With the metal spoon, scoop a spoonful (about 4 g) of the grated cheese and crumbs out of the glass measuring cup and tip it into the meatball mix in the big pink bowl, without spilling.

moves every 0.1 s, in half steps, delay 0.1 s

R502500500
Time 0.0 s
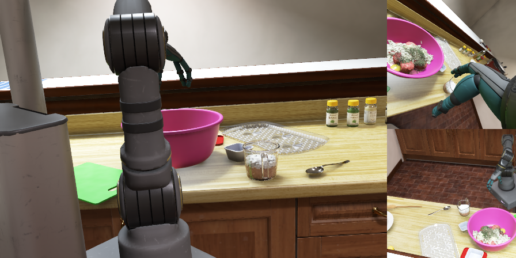C514 R485536501500600500571500570081t513490603i520589604m505590605e478506405

hold
Ri501500500
Rm501500500
Ri502500500m502500500
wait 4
R504498499i500499500
R514500501494494500500t500506501i500491501m500494500
R528500503486488499500t500511501i500486501m500488500
R554508507473474499500t500512501i500487501m500488500
R578516511465462499500t500512500i500488500m500488500
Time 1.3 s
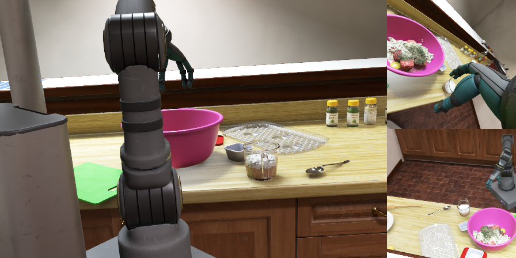C514 R489536502501600492566505575065t513499605i520576606m505579605e478505407

R606532514456446503500t500511500i500489500m500488500
R624546515453438505500t500512500i500490500m500488500
R636560516458432510500t500512500i500495500m500489500
R640570517467430514500t500504500i500495500m500495500
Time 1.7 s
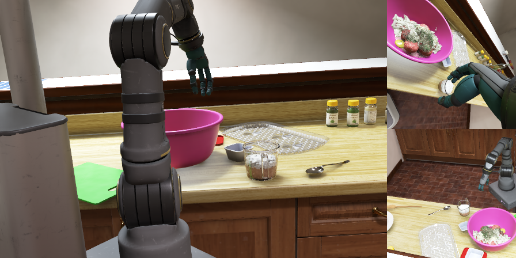C514 R509543503505594467536529588039t513513605i520564606m505565605e480506421

R643574515479430517500t500503500m500496500
R645576516487432519500
R645576514498436518500t501510498i500495498m500494498
R644576511506440518500t500501500i500499500m500499500
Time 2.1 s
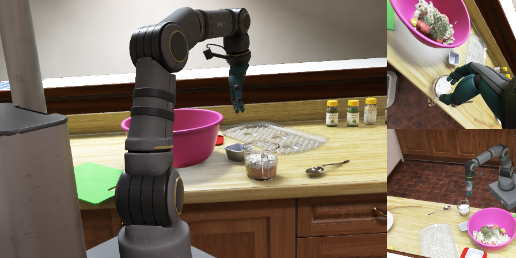C514 R534556506510591460494541591030t513517604i520560605m505560605e488512439

R640580508516444517500t499500500i500501500
R637584506523448516500t499497501m500502501
R631592504528452511500t500499500
R623596502529458507500
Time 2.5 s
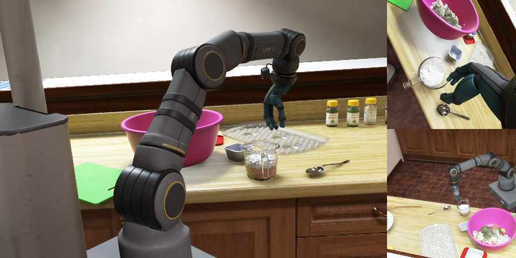C514 R559571508511596474461528588031t512517605i520561605m505561605e507525448

R605594502528466503500
R584586501526474502500
R556566500518482501500
R535546501512490501500
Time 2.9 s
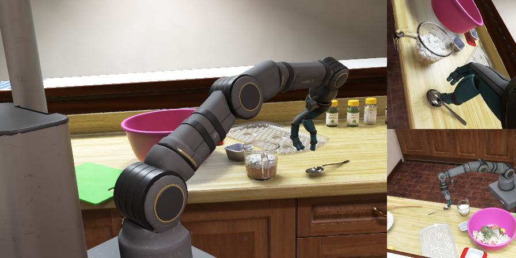C514 R575587509512599491445514582031t513518604i520561605m505561605e522540449

R514524501506494500500
R506510500
hold
hold
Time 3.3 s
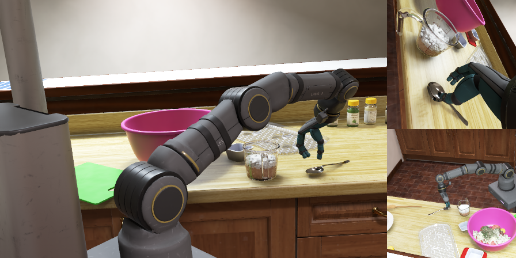C514 R577590509512599494443512581031t513518604i520561605m505561605e524542449

R500498500
R500500500
R500506500
R502516500500500498500
R504530501503502497500
R506540501503502495500
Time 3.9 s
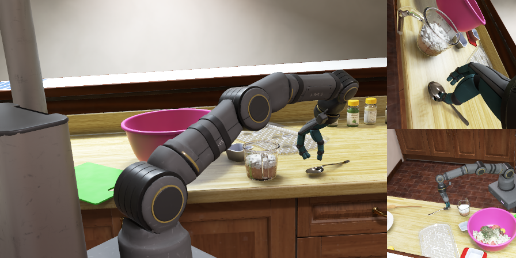C514 R577592509513599494443512581031t513518604i520561605m505561605e524542449

R506544501
R504538501
R502528500500500498500
R500518498
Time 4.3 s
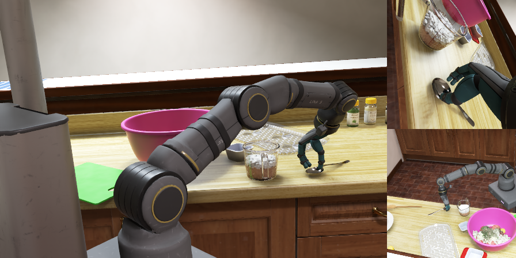C514 R578599510515599496444512582031t513518604i520561605m505561605e524542449

hold
hold
hold
Rt500505500i500496500m500495500
R500502500
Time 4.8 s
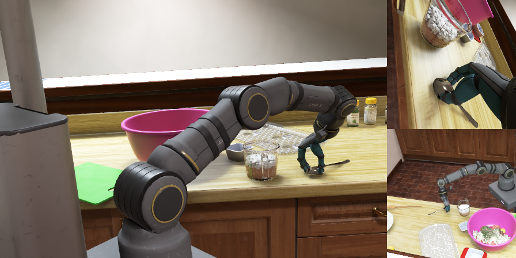C514 R578601510516599496444512582029t513518604i520560605m505560605e524542449

Ri500496500m500495500
Rt500504500i500496500m500495500
Rt500504500i500496500m500495500
Ri500496500m500495500
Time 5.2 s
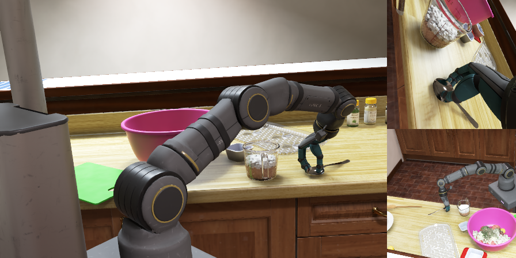C514 R578601510515599496444512582017t513524604i520555605m505553605e524542449

Rt500504500i500496500m500495500
Rt500504500i500496500m500495500
Rt500504500i500496500m500494500
Rt500504500i500496500m500494499
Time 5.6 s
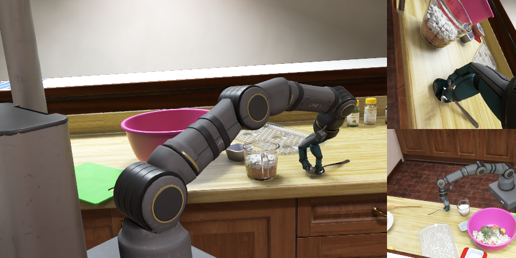C514 R578601510516599496444512582008t513528605i520550605m505548606e524542449

Rt500505500i500496500m500499499
Rt500506500i500496500
Rt500507499i500495500
Rt500508499i500500499
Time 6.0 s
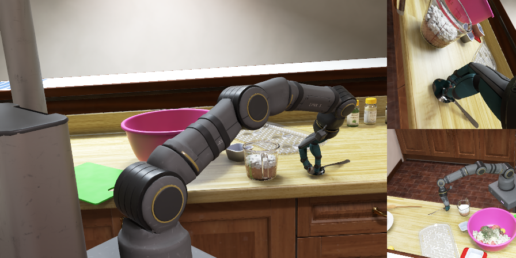C514 R578601510516599496444513582005t513529606i520547606m505548606e524542449

Rt500510497i499496498m500495498
Rt501517493i498492496m499492496
Rt502523490i498489496m499489495
Rt502520491i498491496m499491495
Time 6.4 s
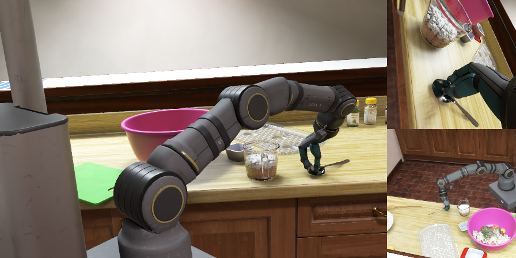C514 R578600510516599496444513582000t512533604i520546605m505546605e523542449

Rt502514495i498494498m500494497
R499504504498500500500i498494498
R499504504495500497500
R499502506491500494500
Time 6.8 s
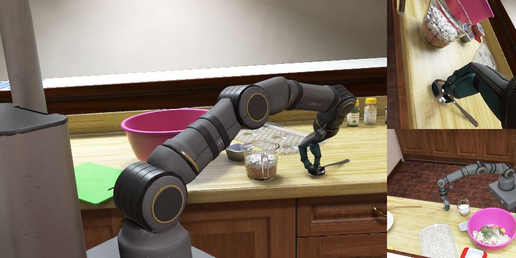C514 R578600510517598494444514582000t512533604i520546605m506546605e523542450

R499502506488502491500
R497502505484502490500
R497500505483502487500
R497500505483502487500
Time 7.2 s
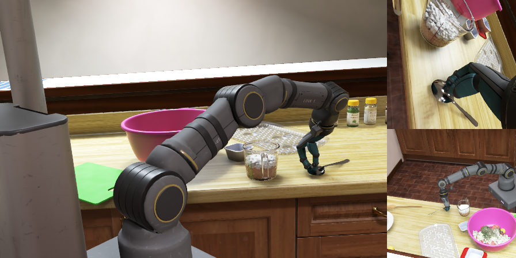C514 R578600510523596485446525581000t513535604i520545605m506545605e521542452

R499500504488502491500t502513495i499492497m499493497
R500500502t502514494i498491496m499492496
hold
R500498500498500500500t502516493i498490496m499491495
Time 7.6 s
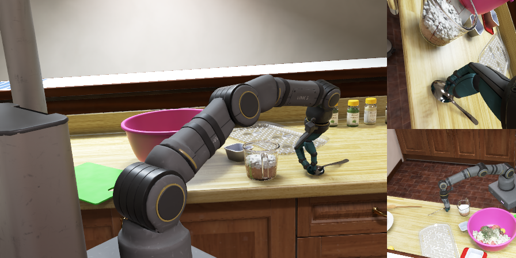C514 R578600511527594479448532579000t513535604i519545605m505545605e520542454

R500496500
R500492500
R500480498
R499464496
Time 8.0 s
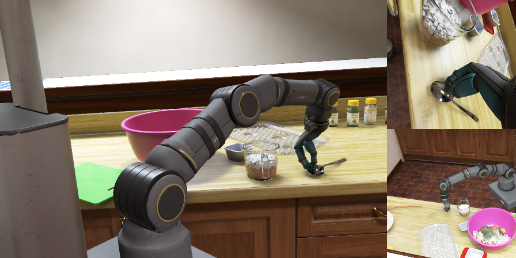C514 R578599511527594479448533579000t513535604i521544605m504545605e520542454

R496450493
R490438489
R488438489
R490448489
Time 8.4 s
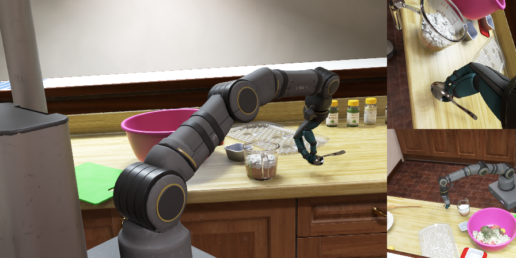C514 R576589509527594479448532579000t513535604i521544605m504545605e518538452

R496468493
R499484498
hold
hold
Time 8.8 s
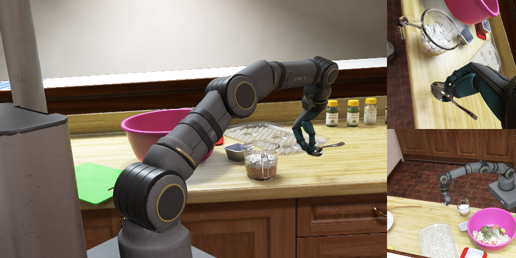C514 R576585509527594479448533579000t513535604i521544605m504545605e518537452

hold
R499494498500504502500
R494486499499510504500i496490496m500490495
R488478499494524509500
R480472499490538514500
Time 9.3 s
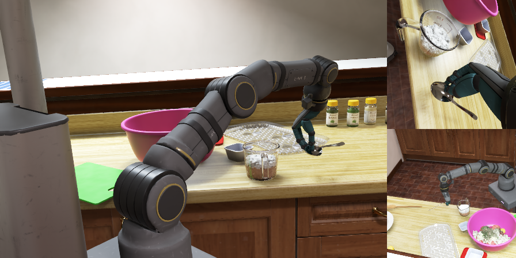C514 R575584509525594477451532581000t512535604i520544605m505544605e517537452

R472470497485552519500
R466468498484564523500
R464468497482570524500
R464470497480572524500
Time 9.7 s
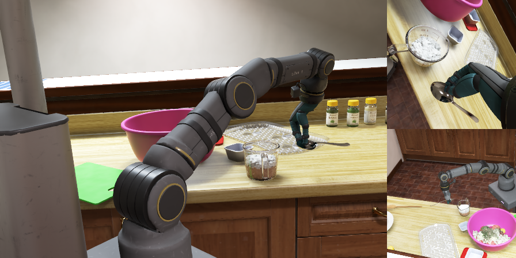C514 R569579508504593464475535590000t512535604i518544605m505544605e517537453

R462472495480572522500
R462474495478572521500
R462476495477572519500
R462478495477572519500
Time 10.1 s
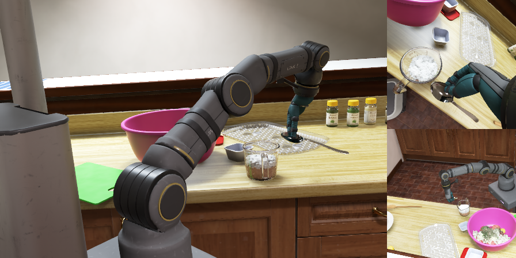C514 R561574507473587458510546588000t512535604i518544605m505544605e515536454

R462480495475572516500e472480503
R461480492476572515500e468476504
R461484492476572513500e464474505
R461488492475574510500e461468500
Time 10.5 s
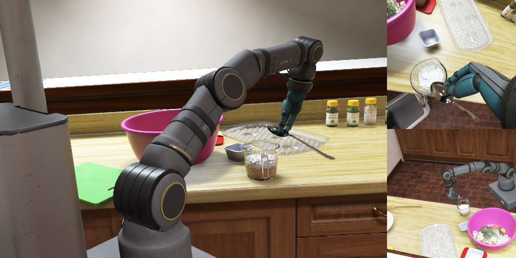C514 R553570506447577463541561568000t512535604i518544605m505544605e510532454

R461496492475574508500e457468499
R461502492474574506500e457468498
R461506492472572503500e455472497
R459506492472572503500
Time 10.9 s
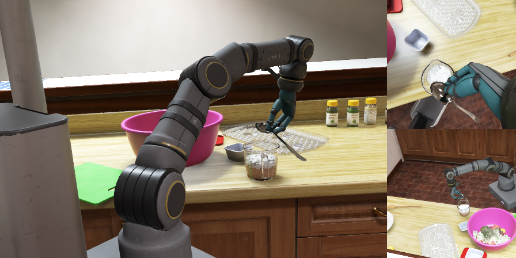C514 R546569506431569481561571534000t512535604i518544605m505544605e502526454

R457506491472572503500
R457506491473572501500
R456504493471572499500
R456504493472572495500
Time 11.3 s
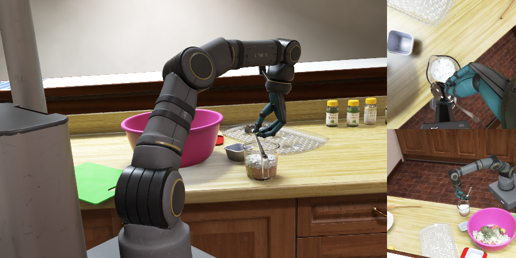C514 R538571505425567502566574492000t512535604i518544605m505544605e494522453

R456504495471572493500
R456504495472572489500
R454506495472572489500
R454506495472572487500
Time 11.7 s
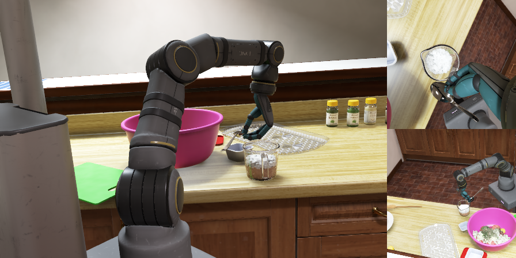C514 R530572505434572522557566452000t512535604i518544605m505544605e486518451

R454510495472572487500e455492499
R453512497473572483500e454496501
R453520498474572481500
R452524500475570477500
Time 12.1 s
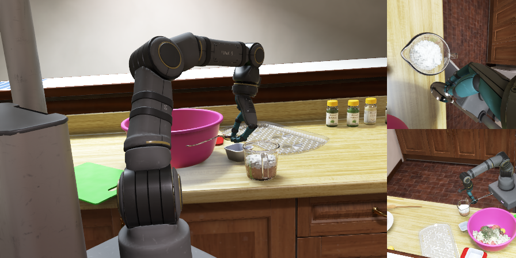C514 R522574505455582534534552421000t512535604i518544605m505544605e478517450

R454534501477566478500
R461544500480558481500
R469562498485546486500
R480574499488532489500t501516493i499490495
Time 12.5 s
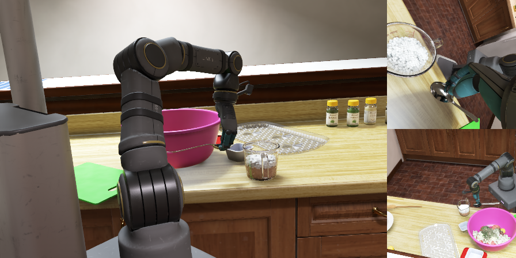C514 R515581505480591536505537407000t512535604i518544605m505544605e472518451

R490580499493518494500
R496576499497508497500
R502558499
R502542499t502517493i498493496m499491495
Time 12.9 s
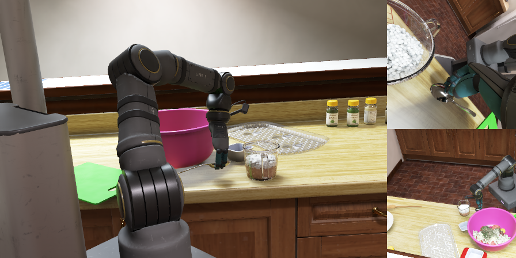C514 R513595505488593533496533406000t512534604i520542604m505544605e470521455

R502524500
R500514498
R500506498
hold
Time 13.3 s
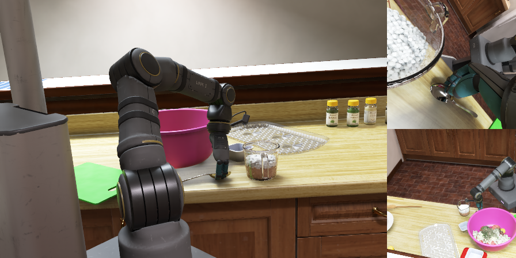C514 R513600505488593534496533406000t512534604i520543604m505544605e470522456

hold
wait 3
R504498499
hold
hold
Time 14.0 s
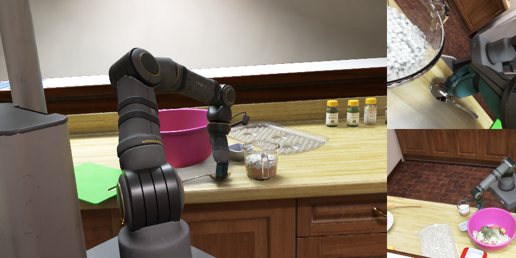C514 R513600505488593534496533406000t512534604i520543604m505544605e470522456

hold
Rt502513495i498494497m500493496
Rt501504499i499498499m500498499
Rt500499500i500501500m500501500
Rt500499500m500501500
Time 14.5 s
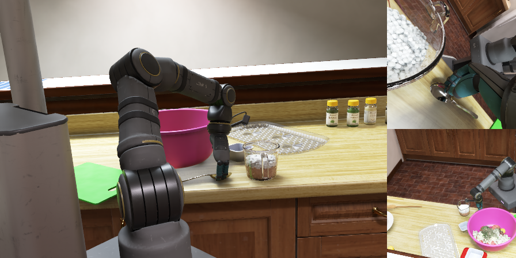C514 R513600505488593534496533406000t512533604i520544604m505544605e470522456

Rt500498500i500502500m500502500
Rt500498500i500502500m500502500
Rt500494500i501506500m499506500
Rt500491500i501510501m500509500
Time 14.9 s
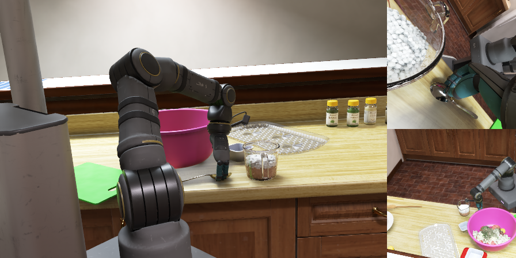C514 R513600505488593534496533406003t512531604i520546604m505547605e470522456

Rt501492500i500509501m500508500
Ri499506501
hold
Ri500501500m500501500
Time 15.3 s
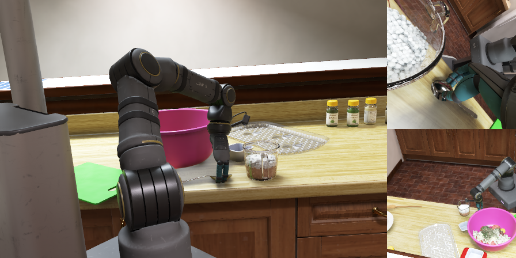C514 R513600505488593534496533406021t513523604i520556605m505556605e470522456

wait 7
R500496498
R501494496
R501488496
R503484497
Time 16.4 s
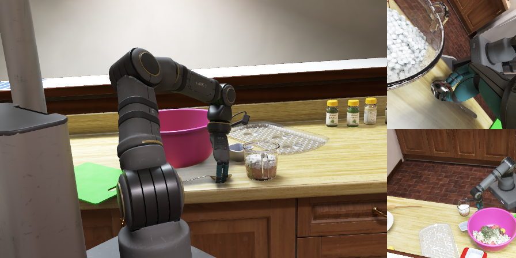C514 R513599505488593534496533406021t513522604i520556605m505556605e470522456

R503474497
R501468496
R491470494502500499500
R480480491505502495500
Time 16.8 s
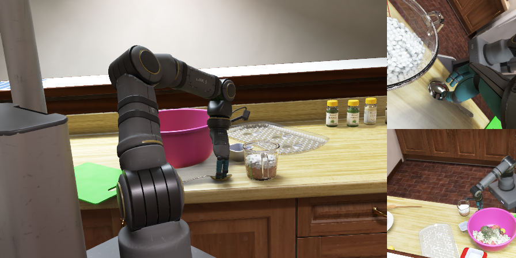C514 R513595504488593534496534406021t513522604i520556605m505556605e470520454

R461488482516500487500e471464441
R447492474523496481500
R438492468531492475500
R440492466532490473500
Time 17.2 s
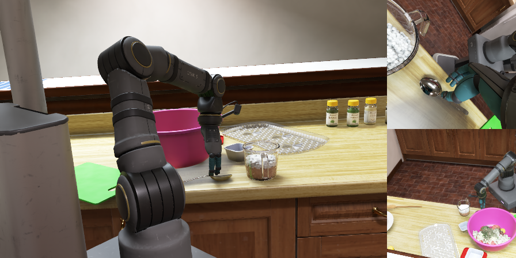C514 R506592501495590543500543410021t513522604i520556605m505556605e465512439

R453494472526492478500
R468500482520492485500
R483502494
hold
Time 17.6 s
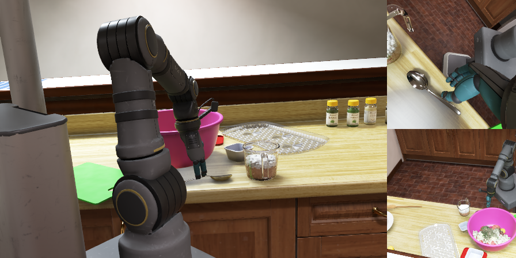C514 R498591497504582557511557418021t513522604i520556605m505556605e478506421

hold
hold
hold
R502510507t500503500i500498500m500498500
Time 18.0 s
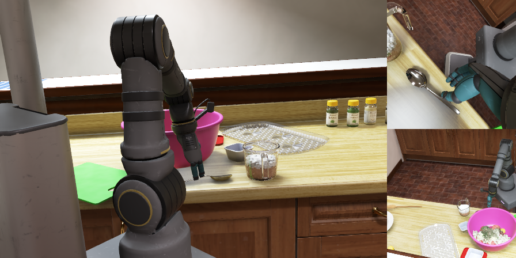C514 R497591497504581558512557419021t513522604i520556605m505556605e478506421

R502520515500498500500i500499500m501500500
R501534527t501509498i499496499m500497499
R502542533t500502500i500497500m500497500
R504538534t500505498i500497499m500497499
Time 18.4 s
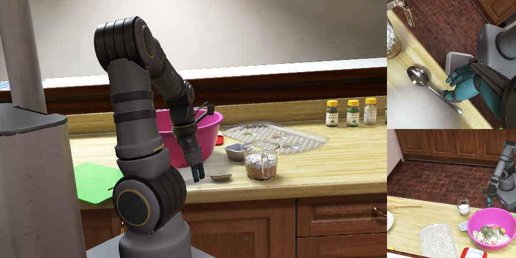C514 R497595501504581558513557419014t513528604i520554605m505554604e466508430

R503530530t499498501i500500501m500500501
R502514523t500502500i500499500m500499500
R502508515t501509498i499496499m500496499
Rt502517494i499491497m500493497
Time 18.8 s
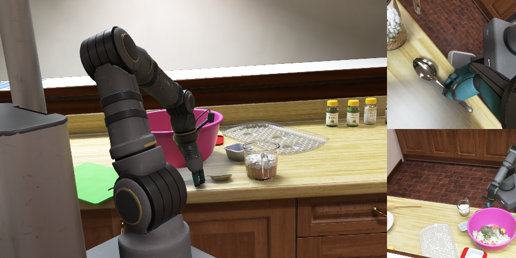C514 R497600506504582558513557419010t513529604i520552605m505551604e461512436

R501502504t500496501i500501501m500502502
Rt499491503m500505503
Rt499490503i501505502
Rt499495501i500502500m500505502
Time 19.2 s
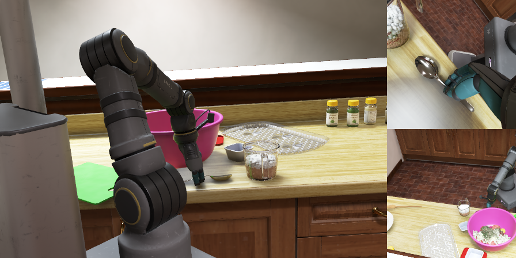C514 R498600506504582558513557419010t513528604i520551605m505549605e461512437

Rt500504500i500496500m500500502
Rt500508500i500494500m500496501
Rm500495500
R502502500t500507499i500493499m500494499
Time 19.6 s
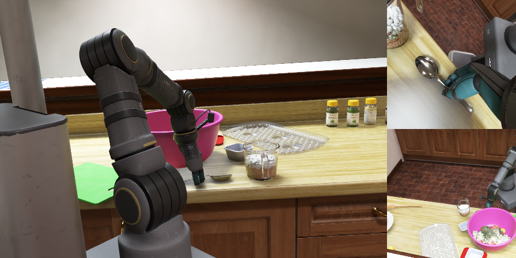C514 R497600506504582558513557419005t512530605i520548606m505547606e461512437

Ri500498499m500498499
Rt501513495i499495498m499495497
Rt502520491i498493496m499492495
Rt503521490i498491496m499490494
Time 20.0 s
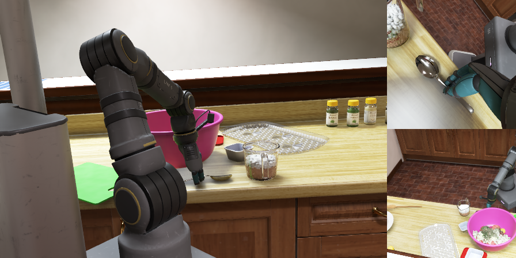C514 R497601507504581558513557419000t512534604i520545605m505546605e461512437

Rt503518492
Rt502516493m499490495
Ri497491496
R500496498
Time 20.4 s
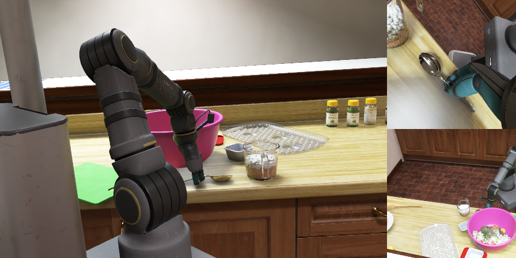C514 R497601506504581558513557419000t512536604i520544605m504545605e461512437

R500490498t502514493i498493497
R502480499t503513494m501495497
R502472500
R502470500
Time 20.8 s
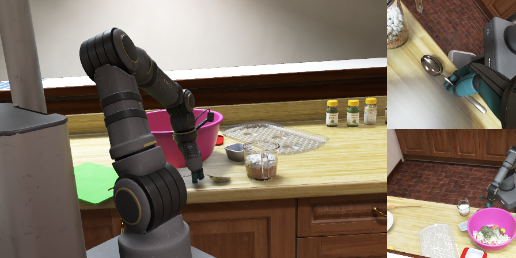C514 R497599506504581558513557419000t513541602i520543604m504541603e462511435

R502466500
R504452501
R506432501503500503500t501507497i498495498m500497498
R509410504509500506500t501502499i499498499m500499499
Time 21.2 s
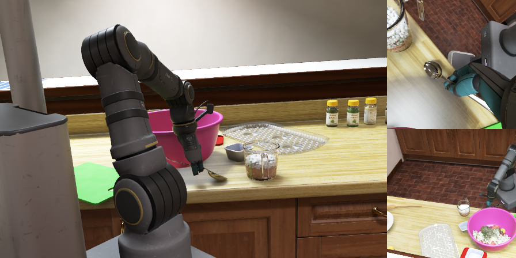C514 R497591507504581558513557419000t513541602i520544604m505542604e465509431

R517398506514500510500t501503499i499497499
R528402511525500515500t501506498i499495498m500497499
R542418513534500521500t501508497i499494498
R555436510545502528500t501510495i498493497m500495497e628502419
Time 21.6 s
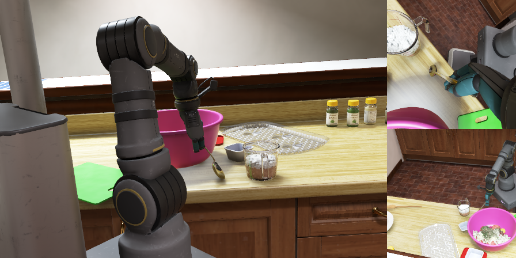C514 R500574508499575567509566426000t513540603i520545605m505543604e480506421

R565446504550502529500t500504499i499496499m500498499e613514413
R573452496556504531500t500503499e594522406
R574458486557506529500t500505498i499495498m499497499e570528408
R569470480551506527500t501508496i498493497m499496498e556532415
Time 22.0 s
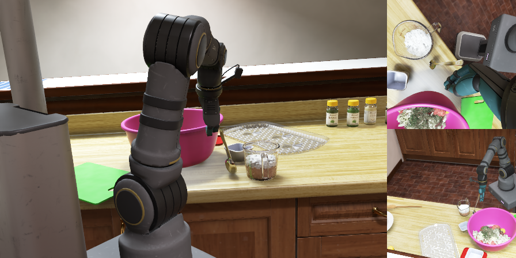C514 R511564510488549586494586450000t513540603i520545605m505543604e498509405

R557482479542506521500t501510495i498493497m499495497e547534429
R541496486527504515500t501511495i498492497m500494497e537528452
R525504490516504508500t502512494i498491497m500494497
R512506495507502504500t501510495i498493497
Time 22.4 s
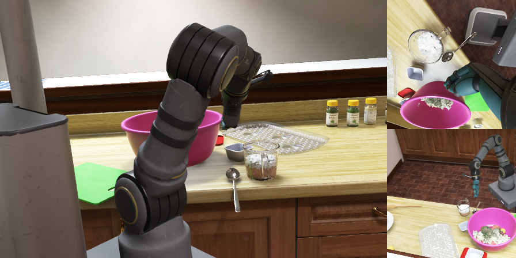C514 R521560507487526596481594472000t513541602i520544605m505542604e505514395

R505504497t500502499i498497498m500498499
Rt499497501i499500500m499501501
Rm499502501
Rt499498500i500499500
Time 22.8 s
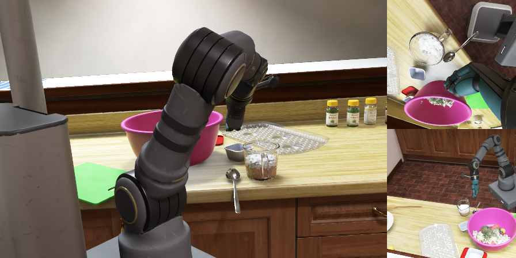C514 R522561506487524596480594474000t513539603i520545605m505542604e505515394

hold
R502500500
R502500499500498498500t499497501i500501500m500502501
R505502497500494492500t499491501i500506500m500508501
R507504489499486479500t499484502i501509501m500512501
